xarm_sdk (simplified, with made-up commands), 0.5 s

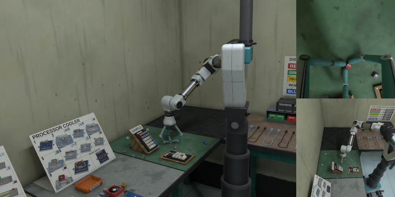R 454 -304 -16, 0 0 -100, -51 86 0, 12, tips 0 -6 166, 13 7 168, -14 8 167. Base. Camera -156 1266 724, 42 -88 -24, -91 -42 -6
arm.set_servo_cartesian([453.5, -303.6, -15.8, 179.9, 0.2, -149.3])
arm.set_gripper_position(58)
arm.move_thumb(0.0, -5.5, 166.5)
arm.move_index(13.4, 7.2, 167.6)
arm.move_middle(-14.1, 8.0, 167.2)
base.move(0.0, 0.0, 0.0)

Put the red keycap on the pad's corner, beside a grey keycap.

arm.set_servo_cartesian([452.1, -296.9, 14.4, 179.8, 0.2, -144.9])
arm.set_gripper_position(0)
arm.move_thumb(0.0, -3.6, 166.2)
arm.move_index(9.4, 5.5, 166.2)
arm.move_middle(-10.2, 6.3, 166.2)
